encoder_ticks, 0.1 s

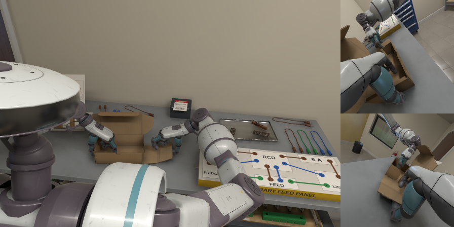R joints 72 33 -45 68 107 -82 -80, 771 -146 878, -4 33 -94, -13 94 33, 31, tips 24 22 136, 24 94 137, 9 55 93. L joints 91 46 -80 95 96 -58 -41, 704 127 885, 0 6 -100, -15 99 6, 49, tips 21 -11 153, 21 -106 154, 9 -54 93. Torso joints 482. Base. Camera -223 -279 1711, 85 9 -53, 12 -99 3
2873,2422,1538,2820,3268,1118,1140,31,24,22,136,24,94,137,9,55,93,3079,2575,1137,3127,3136,1391,1586,49,21,-11,153,21,-106,154,9,-54,93,482,0,0,2048

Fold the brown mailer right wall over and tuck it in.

2876,2416,1540,2832,3266,1123,1159,31,23,22,136,24,94,137,9,54,94,3082,2563,1121,3118,3114,1381,1601,55,21,-11,153,21,-117,154,9,-54,93,481,0,0,2048
